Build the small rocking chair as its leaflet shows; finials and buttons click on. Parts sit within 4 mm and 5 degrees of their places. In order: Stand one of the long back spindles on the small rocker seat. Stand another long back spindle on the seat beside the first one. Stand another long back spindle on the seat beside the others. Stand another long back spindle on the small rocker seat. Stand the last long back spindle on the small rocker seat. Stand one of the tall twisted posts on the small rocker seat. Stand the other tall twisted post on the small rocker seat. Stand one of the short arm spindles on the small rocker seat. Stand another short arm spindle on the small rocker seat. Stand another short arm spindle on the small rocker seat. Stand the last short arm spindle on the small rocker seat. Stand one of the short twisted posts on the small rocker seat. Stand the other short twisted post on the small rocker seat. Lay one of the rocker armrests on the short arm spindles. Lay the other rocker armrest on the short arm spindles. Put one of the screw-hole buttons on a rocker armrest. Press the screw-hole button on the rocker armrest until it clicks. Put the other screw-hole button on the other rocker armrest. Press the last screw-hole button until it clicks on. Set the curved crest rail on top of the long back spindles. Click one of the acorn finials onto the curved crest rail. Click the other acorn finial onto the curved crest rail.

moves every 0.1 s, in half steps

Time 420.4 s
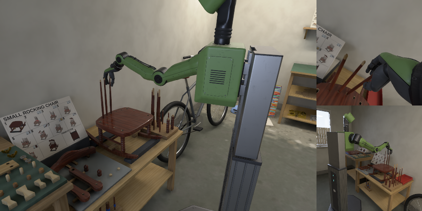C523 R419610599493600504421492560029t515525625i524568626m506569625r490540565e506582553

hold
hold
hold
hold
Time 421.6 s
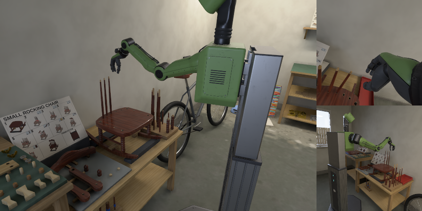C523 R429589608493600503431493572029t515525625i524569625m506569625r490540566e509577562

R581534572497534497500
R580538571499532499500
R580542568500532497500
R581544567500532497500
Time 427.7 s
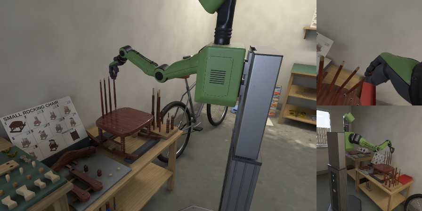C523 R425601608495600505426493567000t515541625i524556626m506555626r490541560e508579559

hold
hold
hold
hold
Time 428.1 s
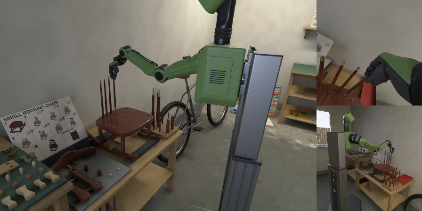C523 R425601608494600505426493567000t515541625i524556626m506555626r490541560e508579559

hold
hold
R501500501
R501502501
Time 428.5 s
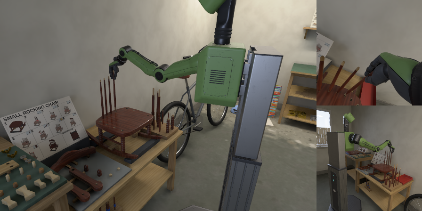C523 R425601608494600505426493567000t515541625i524556626m506555626r490541560e508579559

R501504501
R501504501
hold
R503502500
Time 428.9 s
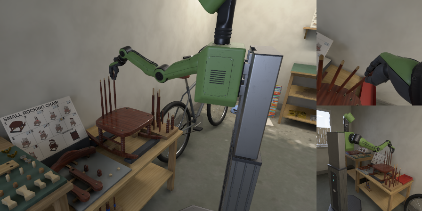C523 R425602609495600505426493567000t515541625i524556626m506555626r490541560e508579559

R501502499
hold
hold
hold
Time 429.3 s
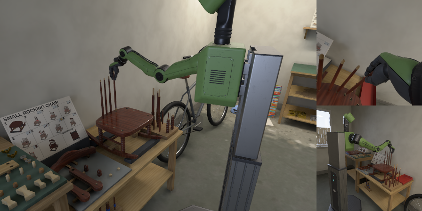C523 R425602609495600505426493567000t515541625i524556626m506555626r490541560e509579559

hold
hold
hold
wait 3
R499502499
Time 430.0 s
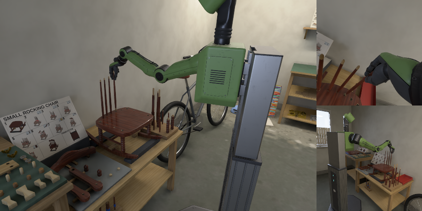C523 R425602609495600505426493567000t515541625i524556626m506555626r490541560e508579559

R497504497
R499510499
R501512499
R501508499
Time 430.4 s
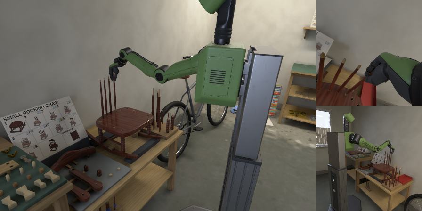C523 R425604608495600505426493567000t515541625i524556626m506555626r490541560e509580558

R500502500
hold
hold
R501514499
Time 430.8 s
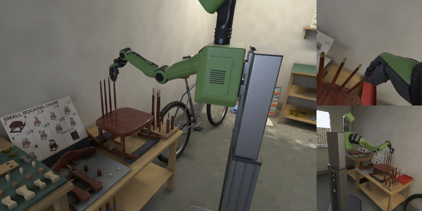C523 R425605608494600505426492567000t515541625i524556626m506555626r490541560e509580558

R503528497
R503528497501500501500
R501516499
R501508499
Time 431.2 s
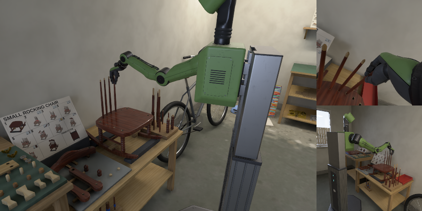C523 R426610608494600506426492567000t515541625i524556626m506555626r490541560e510583558

hold
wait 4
Rt500505498i499497499m500499499
Rt500497499i500503499m500505499r500500502
Rt500487500i500511500m500512500r500499505
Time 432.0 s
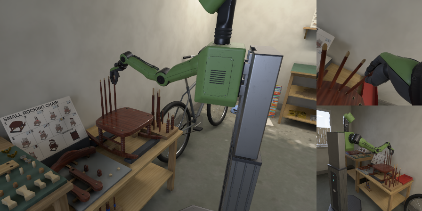C523 R426610608494600506426492567003t515539624i524558625m506557625r490541561e510584558

Rt500485500i500512500m500513500r500499506
Rt500487500m500510500
Rm500504500
Rt500498500
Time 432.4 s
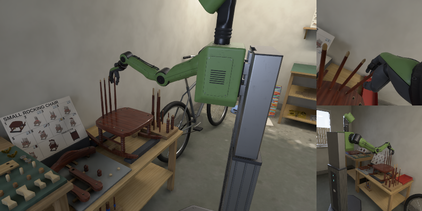C523 R426610608494600506426492567028t515525624i524569626m506569625r490540566e510584558

hold
hold
hold
R499468499
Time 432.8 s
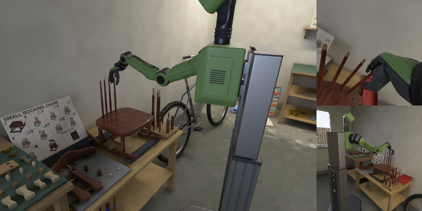C523 R426609608494600506426492567029t515525624i524569626m506569625r490540566e510584558

R500436500
R506412503500502500500
R517412509497506500500
R543432526496518501500
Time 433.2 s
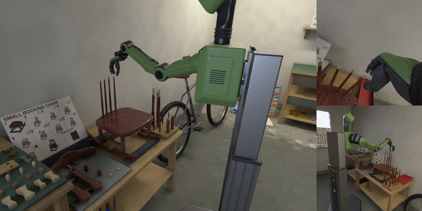C523 R428592609494600505429492570029t515525624i524569626m506569625r490540566e508577560

R571466544494530503500
R584500555494536500500
R587520555494536500500
R587532555496538498500
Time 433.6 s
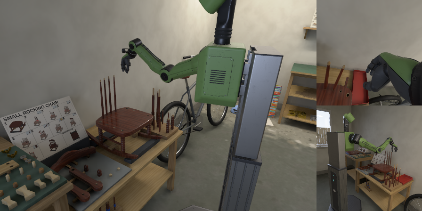C523 R446592621494600503450494586029t515525624i524569626m506569625r490540566e517581567

R587536553497538497500
R587540553497536497500
R589544551500536497500
R589546551500536497500
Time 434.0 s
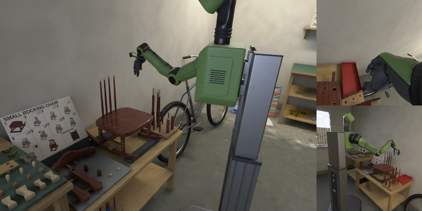C523 R464601632496600503475496597029t515525624i524569626m506569625r490540566e529586574

R587546550500538497500
R586548548500536497500
R586552545502536496500
R588556544502534496500
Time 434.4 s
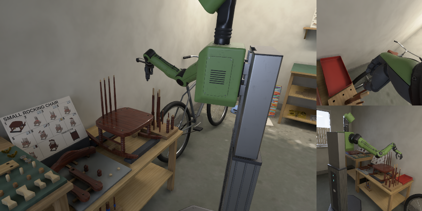C523 R483612642499600504502496600029t515525624i524569626m506569625r490540566e542590578

R583560543503532497500
R576568538503530497500
R567578531503524497500
R547584521
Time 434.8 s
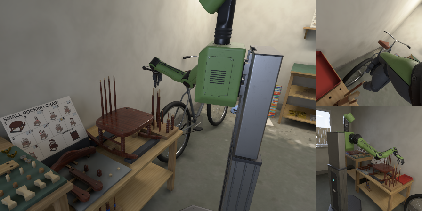C523 R498628650502600506521494597029t515525624i524569626m506569625r490540566e552592580

R528590512503502500500
R511586503501492501500
R504578499501486501500
R500566497500486500500
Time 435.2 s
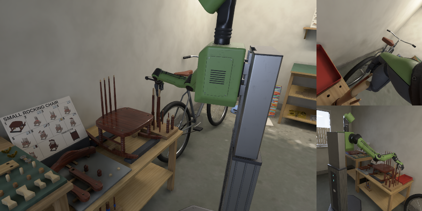C523 R501645651501600507515493599029t515525624i524569626m506569625r490540566e556597577

R501554499500488500500
R499530499500492500500
R499510499
hold
hold
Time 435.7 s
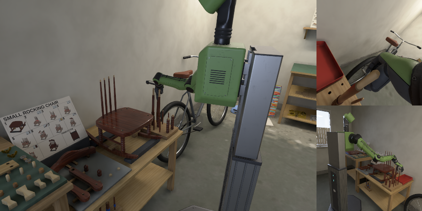C523 R501651651501600507511493599029t515525624i524569626m506569625r490540566e556599576

Rt500505500i500494500m500496500
Rm500495500
Rt500505500i500493500m500495500
Rt500504500i500493500m500495500
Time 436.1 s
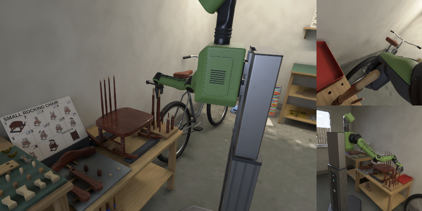C523 R501651651501600507511493599019t515530624i524563626m506564625r490540566e556599576

Rt500504500i500493500m500495500
Rt500504500i499493500m500495500
Rt500505500i499493500m500495500
Rt500505500i500494499m500495500
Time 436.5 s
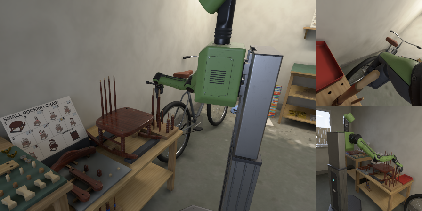C523 R501651651501600507511493599005t515535625i524554626m506557626r490540566e556599576

Rt500505500m500495500
Rm500494500
Rt500504498i499498499m500498498
Rt500506497i499497499m500498497r500500497
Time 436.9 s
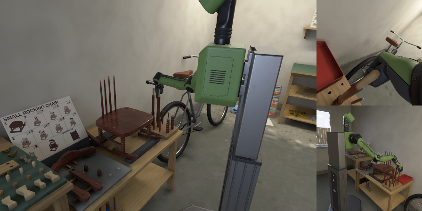C523 R501651651501600507511493599001t516537625i524551625m506555626r490540566e556599576

R500496500m500498498
R500472500500506500500t500506499i499496500m500496499r500500497
R500444503501512501500r500500497
R500422506501514499500
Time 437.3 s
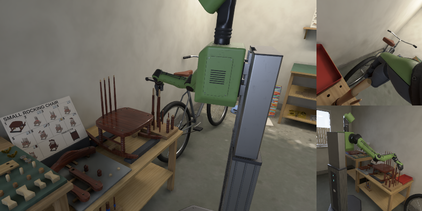C523 R501643651501600507516493598000t515538625i523549625m507556626r490540561e556598577

R500412506500512497500
R487402504t500506498i500498500m499495498r500501498
R469400496500494500500
R448406483500482500500
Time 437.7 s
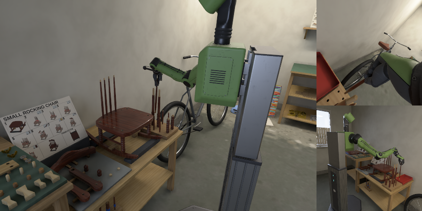C523 R496622651502600508517492598000t515538624i523547625m506555626r490541559e552592581

R433418469499474501500
R421428462499466501500t500506498i500501500r500501500
R415436456499462501500
R414442452500462500500
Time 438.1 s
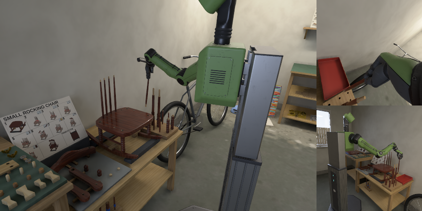C523 R479607643499600507492493599000t515538624i523546624m506555626r490542559e543589579

R413446450500460500500
R411450449500460500500i501503501
R407452447499462501500
R407456444499462501500
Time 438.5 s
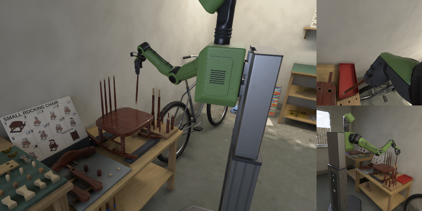C523 R460597632497600506464493593000t515538624i523547624m506555626r490542559e530585575

R406462443501462501500
R404474441501462501500
R406488443500464500500
R418514453500472500500
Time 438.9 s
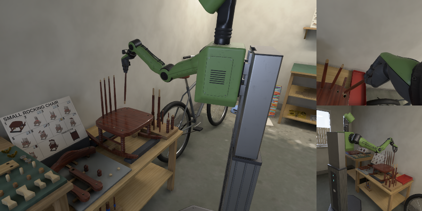C523 R441593620496600506440493580000t515538624i523547624m506555626r490542559e516580567

R436536464500480500500
R460542477501488501500
R481534491501494501500
R492522497
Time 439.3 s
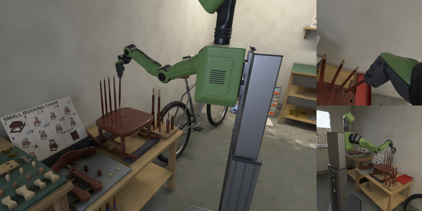C523 R433601616495600506434493574000t515538624i523547624m506555626r490542559e513580563

hold
hold
hold
hold
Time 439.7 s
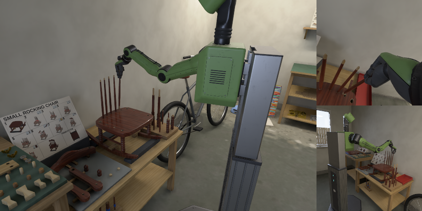C523 R433601616495600506434493574000t515538624i523547625m506555626r490542559e513581563

hold
hold
R503500500500502500500
R506502503
R508502506500502500500
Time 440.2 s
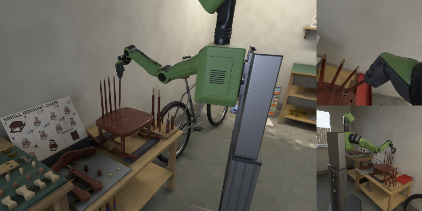C523 R433601616495600505434493575000t515538624i523547625m506555626r490542559e513581563

R508502506500502500500
R507504504500502500500
R507504504500502500500
R507502504500504500500
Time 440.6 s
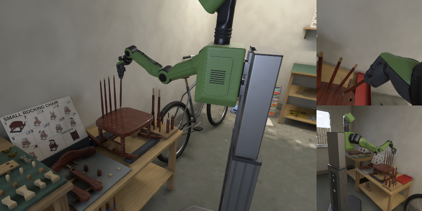C523 R435602618495600506435492576000t515538624i523547625m506555626r490542559e514582564

R507502504t499505499m500495497
hold
R501500501
hold
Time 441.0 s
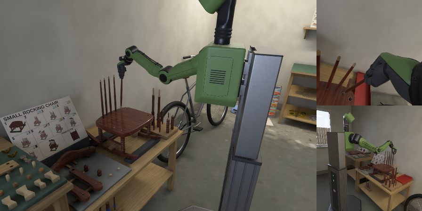C523 R436602618495600506436493577000t515538625i523547625m506556626r490542559e515582564

hold
hold
hold
hold
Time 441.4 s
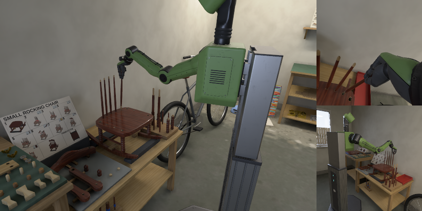C523 R436602618495600506436493577000t515538625i523547625m506556626r490542559e515582564

R500500497
R502500496
R500500494
R500500494
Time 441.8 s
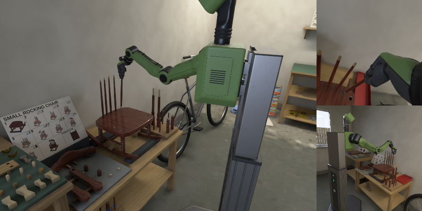C523 R436602618495600506436493577000t515538625i523547625m506556626r490542559e515583564

R500500494
R500500494
hold
hold
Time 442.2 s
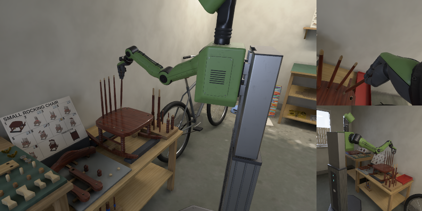C523 R436602617495600506436493577000t515538625i523547625m506556626r490542559e515583563

hold
hold
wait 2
R500502500
R501504499
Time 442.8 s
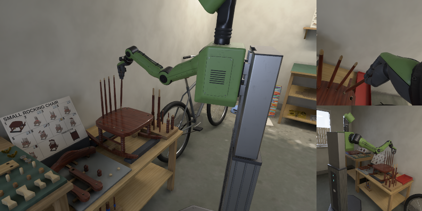C523 R436603617495600506436493577000t515538625i523547625m506556626r490542559e515583563

R501510499
R500512500
hold
hold
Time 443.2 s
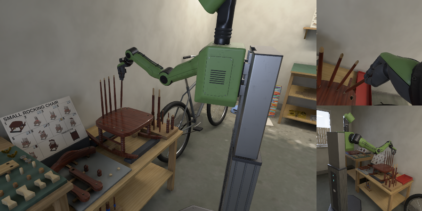C523 R436604617495600506436493577000t515538625i523547625m506556626r490542559e516584563

hold
R490514495502492496500t498506498
R482526492503484492500
R480526494503484492500
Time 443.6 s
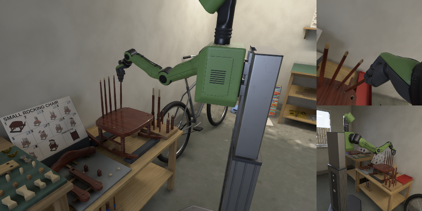C523 R434608616499600507431494572000t515538624i523547625m506556626r490542559e514583562

R486516497503490494500
R494508497t499504499
R499502499500498500500m500495498
Rr500499501
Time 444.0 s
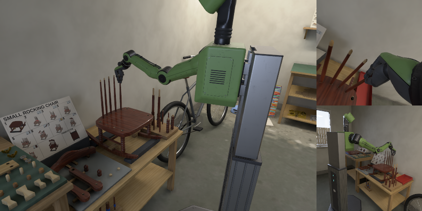C523 R433610616500600507428495569000t515538625i523547625m506556626r490542559e513583562

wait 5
R500502500
hold
hold
Rt500502499i500501500m500498499
Rt501500500i500501500m500499500
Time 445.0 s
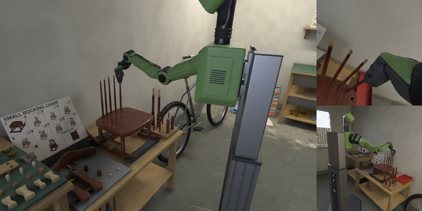C523 R433610616500600507428495569000t515538625i523546624m506556626r490541560e513582562

Rt500499500i500502501m500502500
Rt500498500i501504501m500503500
R500500500500500500500t500497500i502509503m500504500
Rt500493500i501514501m500508500r500500502
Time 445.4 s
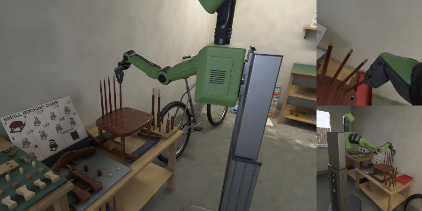C523 R433610616500600507428495570006t515535625i524551626m506560626r490541560e513583562

Rt500488499i501519501m500512499r500499504
Rt500491499i500516500m500508499r500499504
Rt500495500i500510500r500499503
Rr500500502
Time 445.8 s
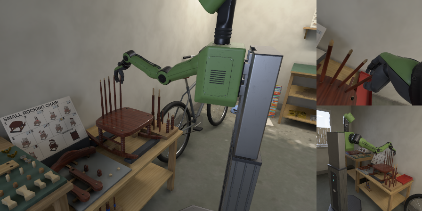C523 R433610616500600507428495570029t515525624i524568626m506569625r490540565e513583562

Ri500501499
Rr500500501
hold
hold
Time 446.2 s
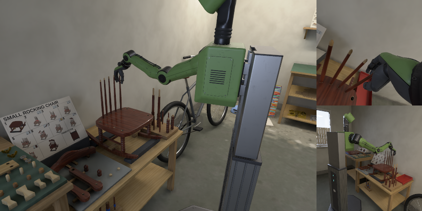C523 R433610616500600507428495570029t515525625i524569625m506569625r490540566e513582562

hold
R500470500
R500436500t500496500i500504500m500504500
R507410502500502500500t500493500i500507500m500507500
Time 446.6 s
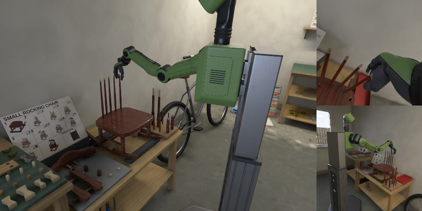C523 R433601616500600507428495570033t515523625i524571625m506571625r490540566e512580562

R520408504497506500500
R545430513496518501500
R570464519493530504500
R581494523493538504500
